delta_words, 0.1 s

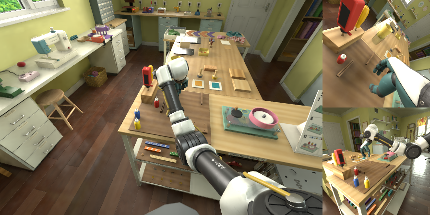R 94 472 611, 12 99 -7, 14 5 99, 34, tips 15 22 124, 23 71 125, 6 71 125, -10 40 66, -22 39 59. Base. Head -23 42. Camera 617, 0 69 73, 100 0 0

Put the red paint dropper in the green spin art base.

R left 51 away 19 tipaway 1 ccw 6 tipleft 3 open 1t500500500i500500500m500500499r500500500l500500500 B500500500
